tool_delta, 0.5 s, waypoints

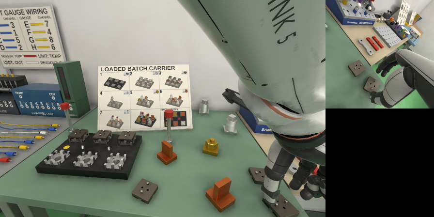R 272 305 236, 0 100 0, 97 0 24, 61, tips 21 25 177, 34 108 178, 9 107 177, -14 57 94, -30 55 85. Base. Camera 1180, 0 40 92, 100 1 0

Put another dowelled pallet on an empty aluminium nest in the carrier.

R500499539500500501501t500500500r500500499l500500500 B500500500
